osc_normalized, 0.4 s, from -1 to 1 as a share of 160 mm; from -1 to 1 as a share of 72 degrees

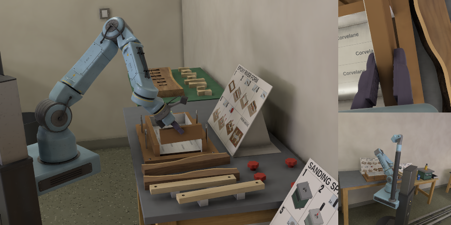R 358 -391 117, 53 -36 -77, -56 -83 1, 17. Base. Camera -710 -1527 693, 63 71 -31, 73 -68 -5

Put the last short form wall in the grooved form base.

[-0.001, 0.003, -0.068, 0.012, 0.019, 0.000, 0.99, 0.000, 0.000, 0.000]
